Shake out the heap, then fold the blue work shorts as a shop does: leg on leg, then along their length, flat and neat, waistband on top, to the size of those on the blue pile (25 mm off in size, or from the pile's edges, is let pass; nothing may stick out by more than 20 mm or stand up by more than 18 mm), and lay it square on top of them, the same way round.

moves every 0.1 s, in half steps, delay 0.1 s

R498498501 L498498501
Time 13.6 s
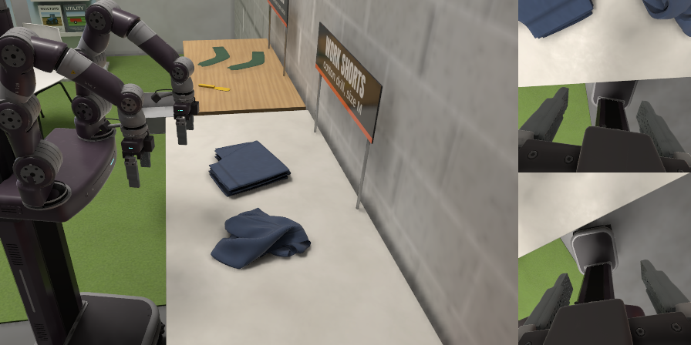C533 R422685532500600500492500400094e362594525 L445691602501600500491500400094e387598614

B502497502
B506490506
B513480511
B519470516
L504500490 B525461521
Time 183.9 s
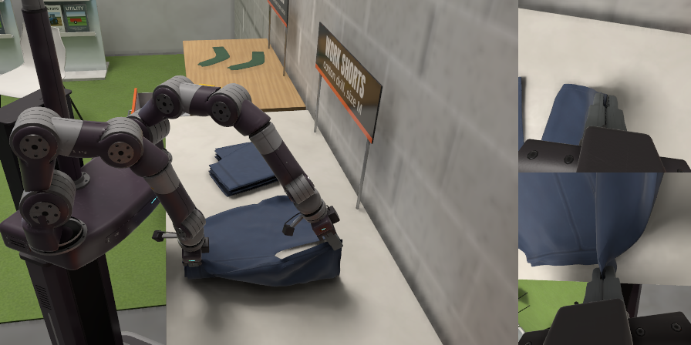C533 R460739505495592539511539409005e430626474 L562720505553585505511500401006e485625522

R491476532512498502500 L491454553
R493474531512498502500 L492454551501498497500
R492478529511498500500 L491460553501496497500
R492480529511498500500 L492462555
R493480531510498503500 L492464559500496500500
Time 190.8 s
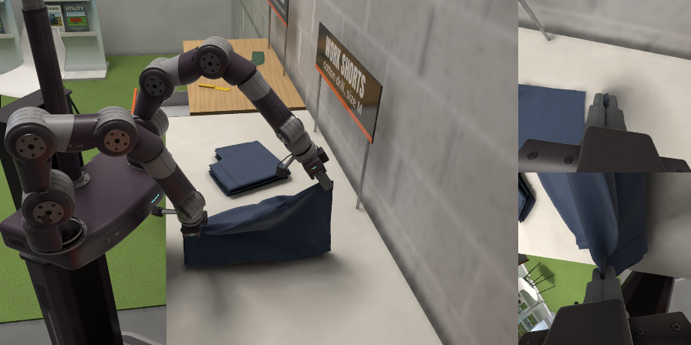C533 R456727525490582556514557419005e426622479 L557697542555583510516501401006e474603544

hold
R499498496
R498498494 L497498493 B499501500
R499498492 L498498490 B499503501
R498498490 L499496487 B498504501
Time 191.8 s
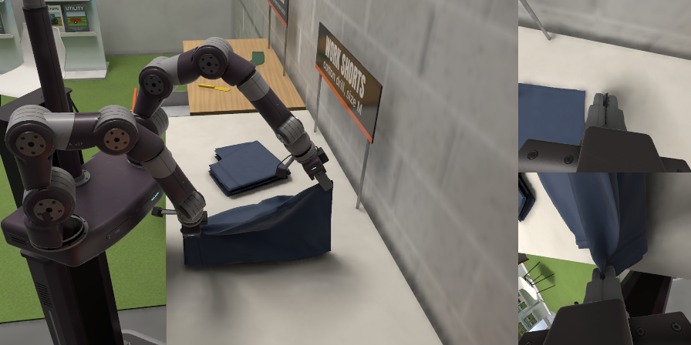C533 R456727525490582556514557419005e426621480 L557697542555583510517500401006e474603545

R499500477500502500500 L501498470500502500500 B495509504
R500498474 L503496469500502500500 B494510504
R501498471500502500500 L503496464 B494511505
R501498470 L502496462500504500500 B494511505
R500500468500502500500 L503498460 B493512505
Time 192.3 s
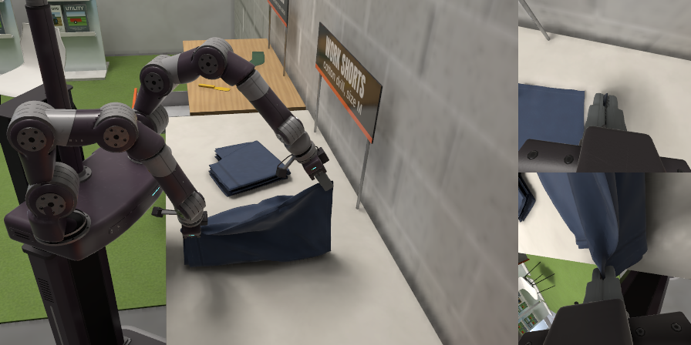C533 R456727524490582556514557419005e426621482 L557697542555583509517500401006e473604549

R501500465 L504498457 B492513505
R501498465500502500500 L502496456499502498500 B492513506
R501498465 L502496456 B492514506
R502498462500502500500 L505496453499504498500 B492514506
R501500461500502500500 L504498451500504500500 B492514507
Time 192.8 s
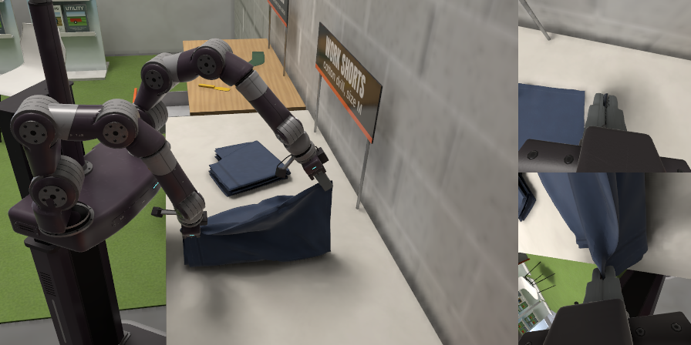C533 R456727524490582556514557419005e426620486 L557697542555583509517500401006e473606553

R501500461500504500500 L504498451 B492515507
R501500459 L503498449500504500500 B492515507
R501498461 L504496451 B491515506
R503498460498502501500 L504498451 B491515507
R503498458500504500500 L503496449497502499500 B491516507
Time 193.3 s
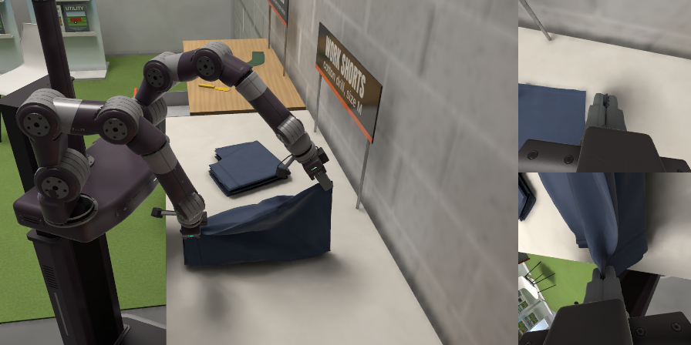C533 R456727524490582557514557419005e426620490 L557697541554583510516501401006e472609557

R503498460 L504498451499504498500 B491516507
R503500460499502498500 L505498448500504500500 B491515506
R503500460497502499500 L506498450 B491515506
R501498461 L504496451500502500500 B492515507
R501498461500502500500 L505496453499504498500 B492515507
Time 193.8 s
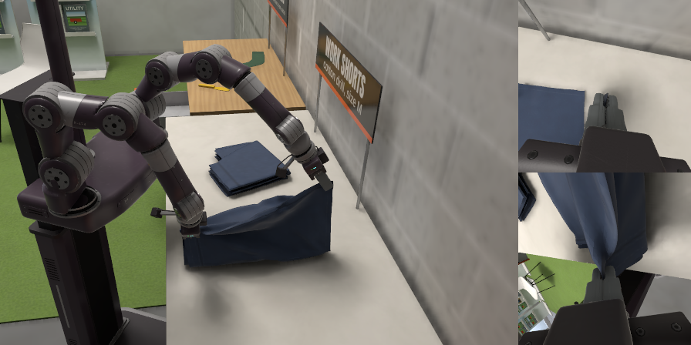C533 R456727524491582556514557419005e425620494 L557697541555583509517500401006e471613561

R502498462 L506498455499504498500 B492514506
R501500465500502500500 L504500455 B492514506
R502500467498502501500 L502496456500502500500 B492513506
R502498467498502501500 L503496458 B492513506
R503498469500502500500 L503498460497504499500 B493512505
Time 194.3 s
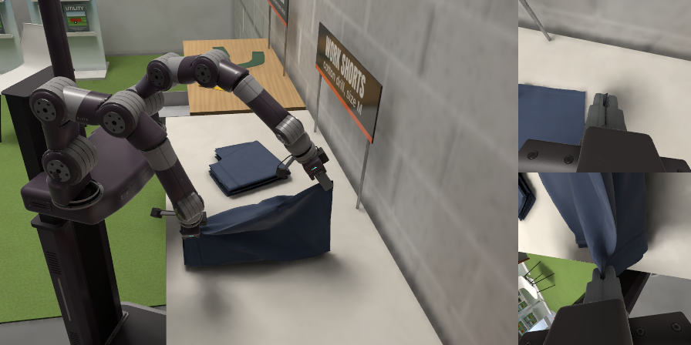C533 R456727524490582556514557419005e426621498 L557697541555583510517501401006e470618565

R501498470500502500500 L502498462e506516483 B494511505
R501498471500502500500 L503498464 B494511505
R500498474500502500500 L503498469500502500500 B494510504
R500500478500502500500 L501500471 B495509504
R500498478 L500496474 B495508504
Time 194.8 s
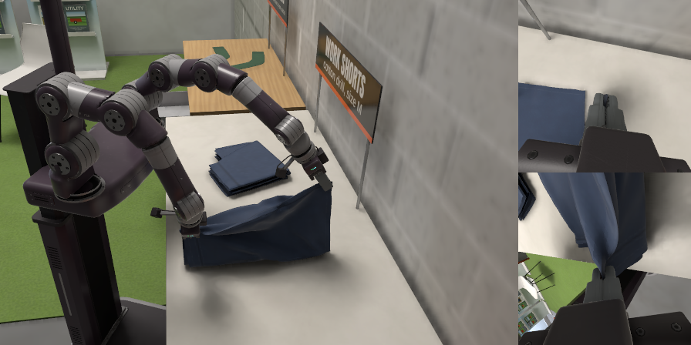C533 R456727524490582556514557419005e425621501 L557697541555583509517500401006e470622569

R501498480 L501496476 B495508503
R501498482 L503498480500502500500 B496507503
R499498487500502500500 L501496482 B497506503
R500500489 L500500485 B498505502
R499500492 L500498489 B498504501
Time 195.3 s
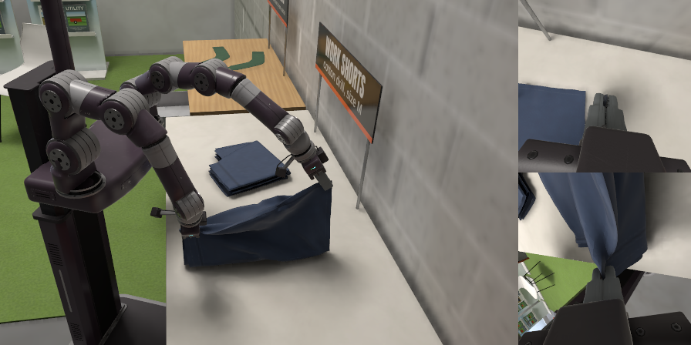C533 R456727524490582556514557419005e425621503 L557697542555583509517500401006e469626571

R498498494 L500496496
R497496497 L497496497 B499501501
hold
L498498501
hold
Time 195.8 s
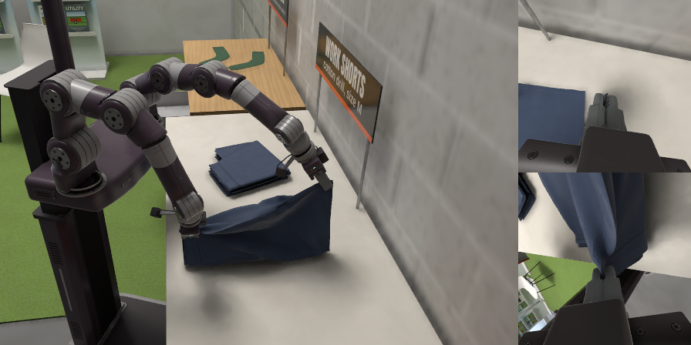C533 R455727524490582556514557419005e425621504 L557697542555583509517500401006e469628572

hold
R498498501
hold
hold
hold
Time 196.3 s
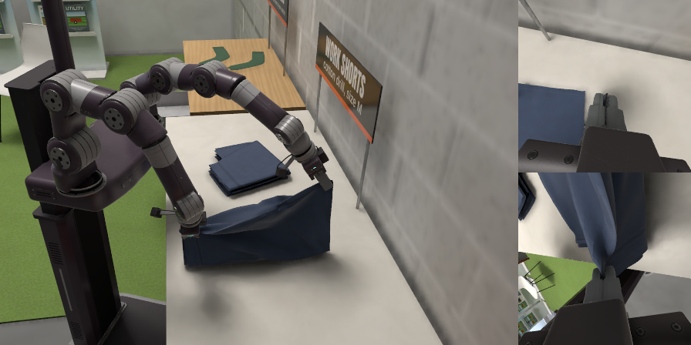C533 R456727524490582556514557419005e425622504 L557697542555583509517500401006e469628571

hold
hold
hold
hold
hold
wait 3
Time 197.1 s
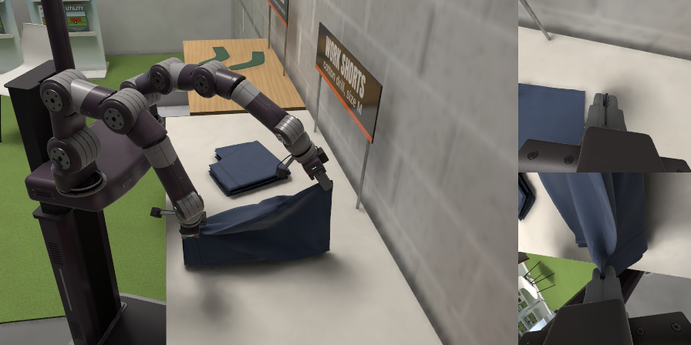C533 R456727524490582556514557419005e425622504 L557697541555583509517500401006e469628571

hold
hold
hold
hold
hold
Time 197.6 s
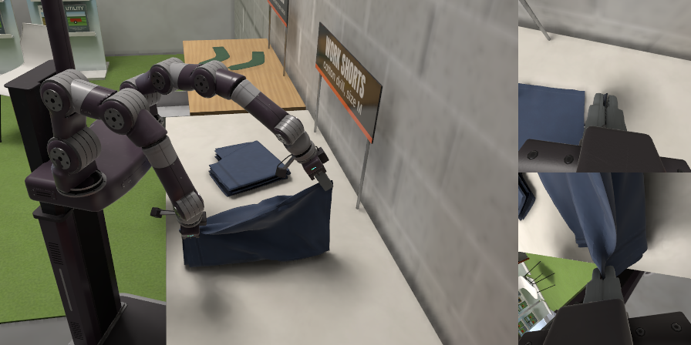C533 R456727524490582556514557419005e425622504 L557697541555583509517500401006e469628571

hold
hold
hold
hold
hold
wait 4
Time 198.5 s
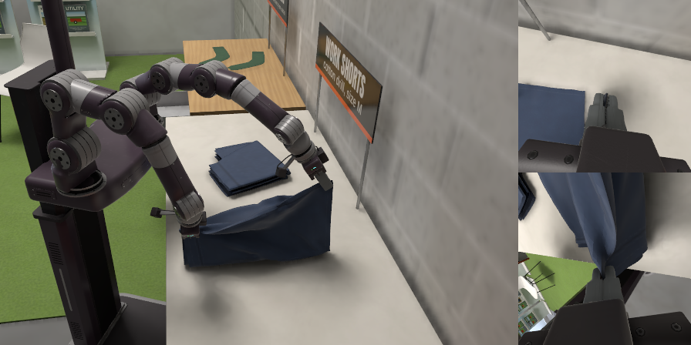C533 R456727524490582556514557419005e425622504 L557697542555583509517500401006e469628571

hold
hold
hold
hold
Re509496496 Le502506499
Re524486490 Le502508499
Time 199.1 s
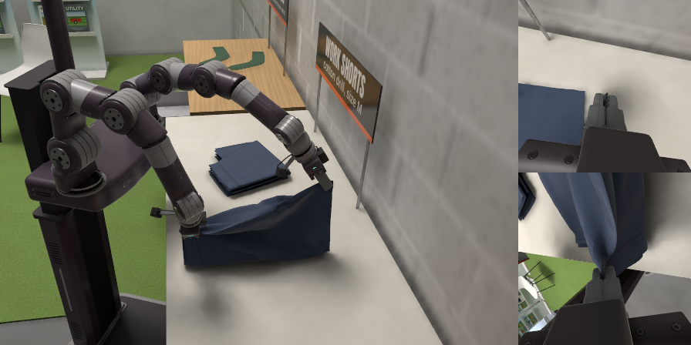C533 R456727524490582556514557419005e425622504 L557697541555583509517500401006e469628571

hold
hold
hold
hold
hold
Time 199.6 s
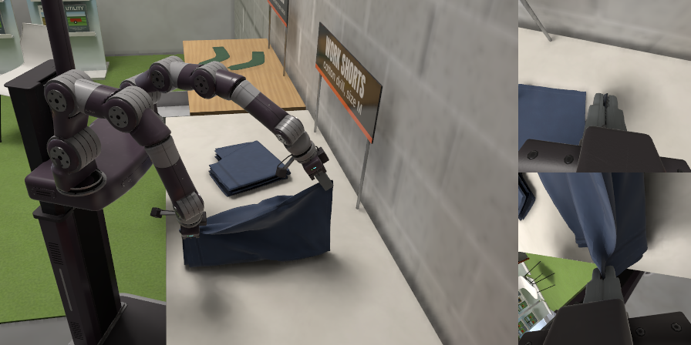C533 R456727524490582556514557419005e428620503 L557697541555583510517500401006e469628571

hold
hold
R498500505496500500500 L497502508497500499500
R497502510491500499500 L495508515496502500500
R496504517488500496500 L493510525494502500500
R495504519486500497500 L492510529
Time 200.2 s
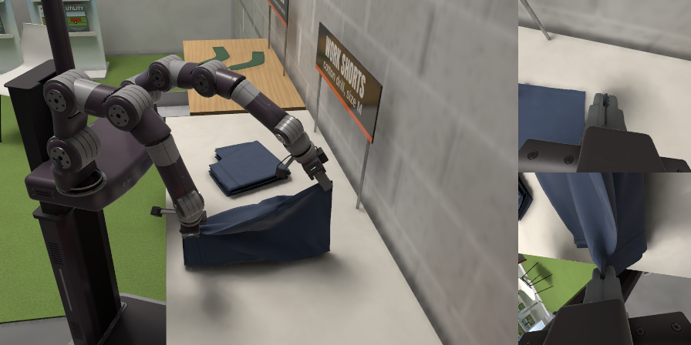C533 R456727525490584554514555417005e428619504 L557698543555583508516499401006e469627573

R495504519481498497500 L491516532496502500500
R495506519479498496500 L492520533494502500500
R496508523479500496500 L491520536492502501500
R497508525479500496500 L492520538494504500500
R496508523476500494500 L492522538494504500500
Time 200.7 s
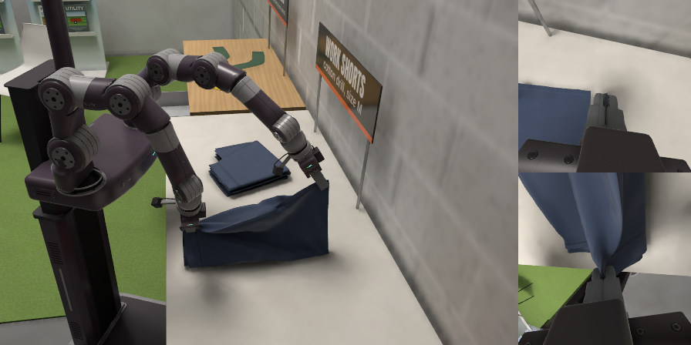C533 R455729530493592539516540410005e426616512 L555703551555583503515493401006e468623578

R496506521476498494500 L490524539492502501500
R496506523479498496500 L491522536492502501500
R496508523479500496500 L492522538492502501500
R496510521479500496500 L491524536492504501500
R495510519479500496500 L492524533491504499500
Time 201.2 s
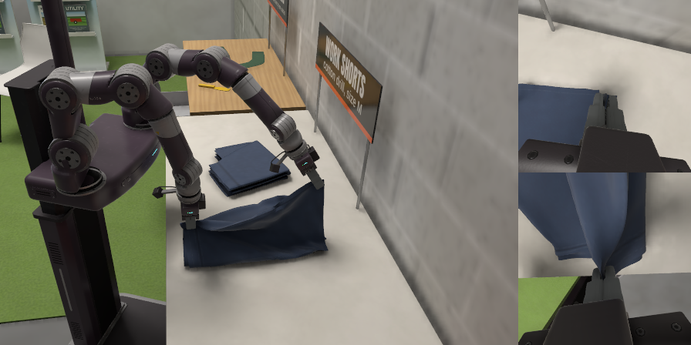C533 R454732536496598519518519404005e426613522 L554710560554584495512487402006e469621585

R495510519481498495500 L489526530487502501500
R495512519481498497500 L490526530490502502500
R496510517486500497500 L493522525492504501500
R498508512488500496500 L492520518494504500500
R497508510488500496500 L493516516494502500500
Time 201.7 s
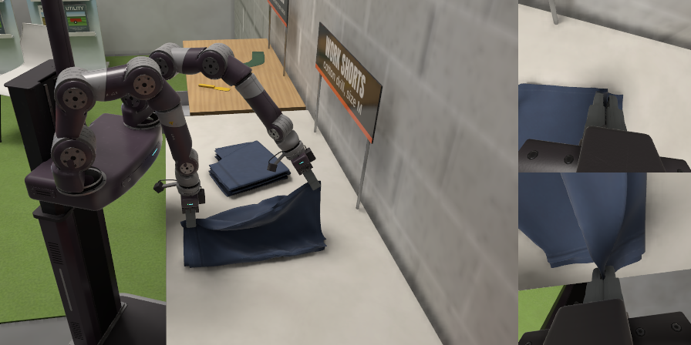C533 R453735541499600502519502402005e431612533 L552717568554583487509479403006e472621591

R496508510488500496500e525502535 L493516520494500500500e502514516
R494510511486498497500 L494520524494502500500
R495514515484498498500 L495524526489506500500
R495516515483500496500e490516517 L491526525487506499500e477552533
R493516516483500494500 L490528528489504500500
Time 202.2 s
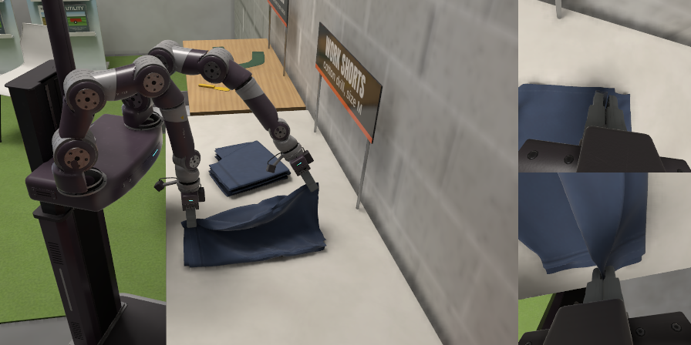C533 R453738544502599489520489403005e433615541 L552722574553583481507473404006e470628597

R496516517481498495500 L491532527489504500500
R498516516481498497500 L493528526488504498500
R496516517483498496500e507522545 L492528529488504498500
R494514517483500496500e517518553 L492526529489504500500
R494514517483500496500e518520555 L492528529489504500500
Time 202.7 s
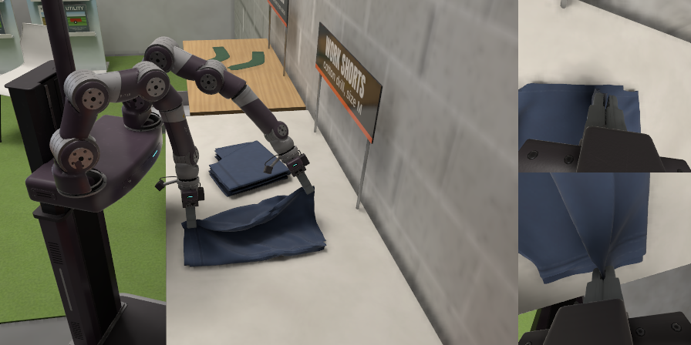C533 R453743548506596473521473406005e431622551 L550731582553580471503464407006e466640605

R496514517483498496500 L492530529489502500500
R494514517485498495500 L490528530489502500500
R491514516485500495500 L489528532489504500500
R494514517483500496500 L489530532489504500500
R497516519483498496500 L491530532488504498500
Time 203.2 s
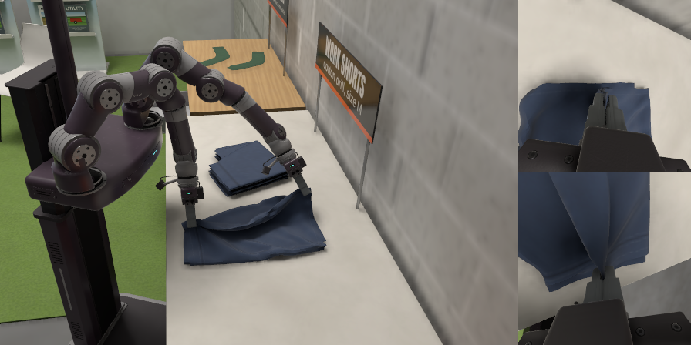C533 R452747553509591459520458411005e431629563 L548739590551577462501455411006e465650612

R497516519485498495500 L491530532489502500500
R496514517485498495500 L491528532489502500500
R495512515486500497500 L492526529489504500500e512526530
R495512515488500496500 L491524527491502499500
R495510515490498497500 L494520522491502499500
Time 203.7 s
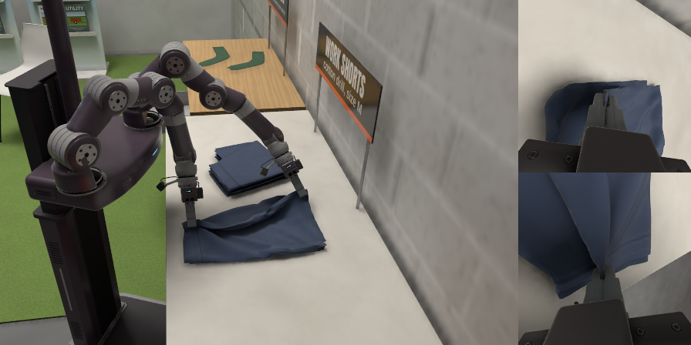C533 R451751558512583446519445419005e429638572 L547747599549573452498446416006e466660619

R494508511490498497500 L495516519494502500500
R497506508492500497500 L493512516496502500500e511512517
R498504505495500498500 L494508511e512504513
R496502501 L496502506498500501500
Re515496526
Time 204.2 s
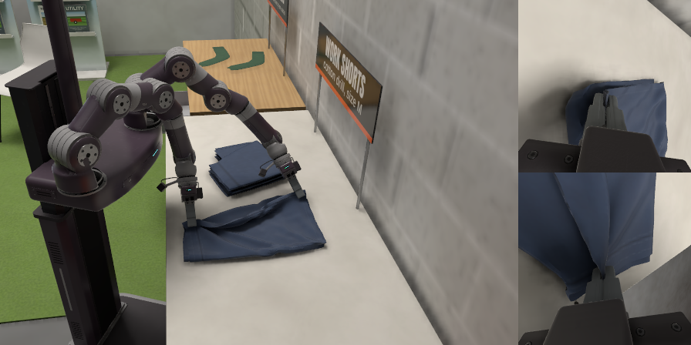C533 R451754561514579440518438424005e427644576 L546752604549570448497442419006e468664624

hold
hold
hold
hold
R498498501
